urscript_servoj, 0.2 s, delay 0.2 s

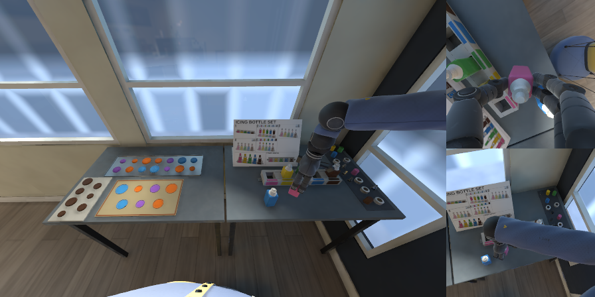R joints 113 43 -123 123 -68 5 6, 631 -240 933, -1 -1 -100, -94 35 0, 40, tips 0 -32 176, 15 31 178, -15 30 178. Torso joints 704. Base. Camera 138 13 1527, 73 17 -66, 23 -97 0
servoj([1.9670, 0.7574, -2.1458, 2.1471, -1.1858, 0.0804, 0.1045])
rq_move(187)
set_thumb([0.000, -0.032, 0.176])
set_index([0.015, 0.031, 0.178])
set_middle([-0.015, 0.030, 0.178])
set_torso([0.704])
set_base([0.000, 0.000, 0.0000])

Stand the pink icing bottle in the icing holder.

servoj([1.9499, 0.5910, -2.1226, 2.0042, -1.1469, 0.1431, -0.2264])
rq_move(212)
set_thumb([0.000, -0.021, 0.173])
set_index([0.015, 0.022, 0.176])
set_middle([-0.015, 0.020, 0.176])
